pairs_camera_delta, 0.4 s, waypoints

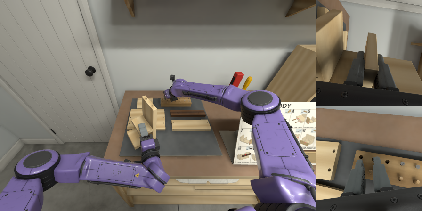R 61 -57 840, -23 15 96, 94 -24 26, 19. L -72 102 563, -31 -64 70, 4 -75 -66, 22. Base. Head -15 43. Camera 612, 0 -73 -68

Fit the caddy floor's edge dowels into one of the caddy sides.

R: position x=+0 y=+0 z=-1 | L: position x=-4 y=+50 z=+37 rotation rx=+1.7 ry=-0.6 rz=-3.5 grip=-22 | base forward=+0 left=+0 turn_left=+0.0
